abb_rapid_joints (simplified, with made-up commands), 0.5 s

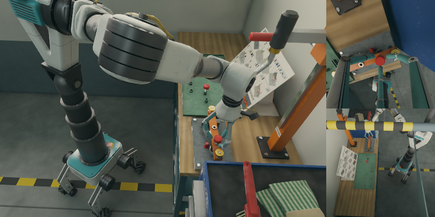R joints 63 129 -95 120 92 -58 -168, 110 -679 908, 0 0 -100, -92 38 0, 40, tips 0 -27 199, 23 13 199, -23 13 199. Torso joints 401. Base. Camera -421 -735 1583, 60 34 -72, 51 -86 2
MoveAbsJ [62.5,129.1,-94.8,120.1,92.3,-57.9,-167.8], v10, fine, tool0;
g_MoveTo 40.5;
Set_thumb [0.0,-26.8,198.9];
Set_index [23.1,13.2,199.3];
Set_middle [-23.1,12.9,199.0];
Set_torso [400.6];
Set_base [0.0,0.0,0.0];

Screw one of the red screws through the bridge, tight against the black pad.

MoveAbsJ [62.4,129.1,-95.0,120.3,91.7,-57.5,-167.0], v10, fine, tool0;
g_MoveTo 32.1;
Set_thumb [0.0,-22.8,198.9];
Set_index [19.1,11.2,199.3];
Set_middle [-19.1,10.9,199.0];
